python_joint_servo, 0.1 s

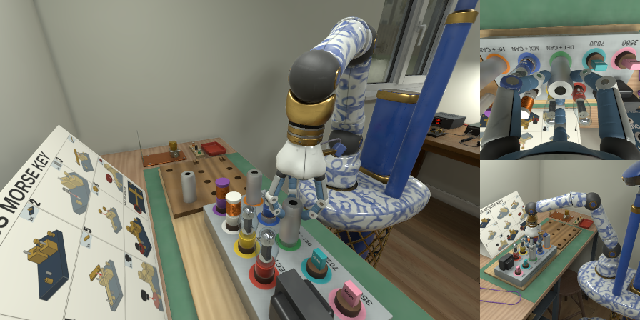R joints -27 21 7 85 -3 74 -27, 463 248 154, 0 -1 -100, 49 87 -1, 36, tips 0 -25 145, 22 14 146, -24 14 146. Torso joints 577. Base. Camera 704 531 434, -36 -83 -44, -92 39 1
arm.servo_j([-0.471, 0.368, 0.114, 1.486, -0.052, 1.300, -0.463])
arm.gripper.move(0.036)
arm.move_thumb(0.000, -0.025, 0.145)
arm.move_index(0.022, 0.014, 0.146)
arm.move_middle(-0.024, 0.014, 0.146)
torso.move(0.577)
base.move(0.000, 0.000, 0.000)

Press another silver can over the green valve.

arm.servo_j([-0.471, 0.371, 0.114, 1.501, -0.052, 1.281, -0.462])
arm.gripper.move(0.021)
arm.move_thumb(0.000, 0.011, 0.122)
arm.move_index(-0.022, -0.011, 0.108)
arm.move_middle(0.020, -0.013, 0.106)
